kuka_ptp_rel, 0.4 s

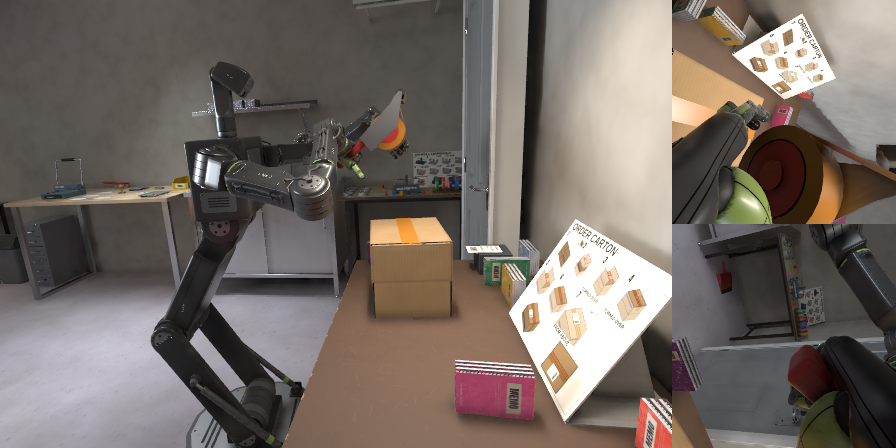R joints 74 30 -56 122 68 -65 -25, 437 37 376, 61 22 -76, -18 97 13, 61, tips 15 -36 106, 20 41 64, 5 39 65, -10 33 62, -20 27 60. L joints 87 41 -64 87 126 -53 96, 532 20 516, -24 -96 14, -64 26 72, 96, tips 15 37 106, 21 -130 107, 4 -130 108, -13 -131 104, -31 -125 83. Torso joints 466. Base. Camera 425 -1283 528, -6 97 -23, 100 4 -7

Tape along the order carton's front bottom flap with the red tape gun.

R: PTP_REL {A1 -0.61, A2 0.16, A3 -0.28, A4 0.21, A5 -0.56, A6 0.36, A7 -0.09}
R: GRIP(64.3)
L: PTP_REL {A1 -2.88, A2 3.94, A3 2.72, A4 -4.06, A5 4.08, A6 -5.84, A7 -7.54}
SET_torso({t1 4.5})
